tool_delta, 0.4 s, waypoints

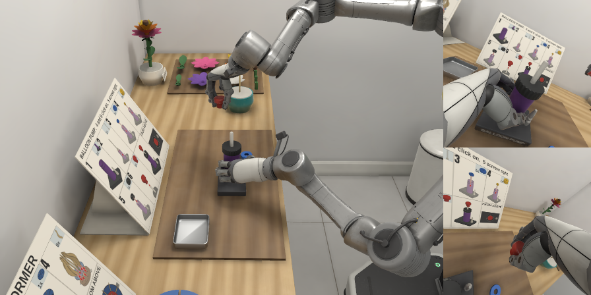R -16 689 1208, 1 100 0, -72 0 69, 16, tips 16 33 134, 26 66 135, 6 65 134, -11 47 60. L 15 825 1083, -32 50 80, 93 0 37, 38, tips 14 -22 134, 25 -76 135, 7 -79 135, -11 -78 131. Base. Camera 906, -1 58 82, 100 2 0

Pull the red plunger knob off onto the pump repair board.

R455570589499500500485t497509498i499496499m500496499r500500500 L496500502500500500485t503465489i498519495m499512497r500505499 B500500500
